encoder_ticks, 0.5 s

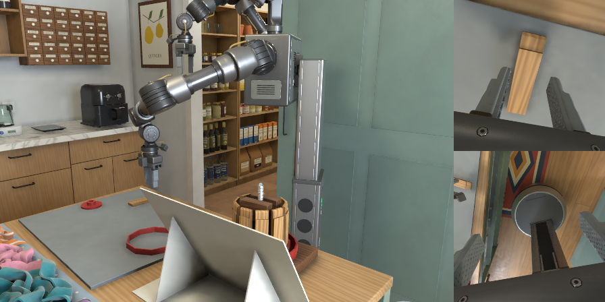R joints 149 -7 -130 100 -31 50 -158, 446 -7 522, 0 0 -100, 0 -100 0, 110. L joints 64 41 -91 91 -71 -19 18, 480 295 83, 0 0 -100, -87 49 0, 43. Torso joints 909. Base. Camera -260 1643 563, 29 -93 -22, -95 -30 0
3744,1966,565,3185,1695,2619,256,110,2779,2510,1008,3080,1242,1833,2248,43,909,0,0,2048

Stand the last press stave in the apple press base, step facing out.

3744,1966,565,3184,1695,2619,256,110,2771,2505,1005,3066,1254,1831,2237,43,909,0,0,2048
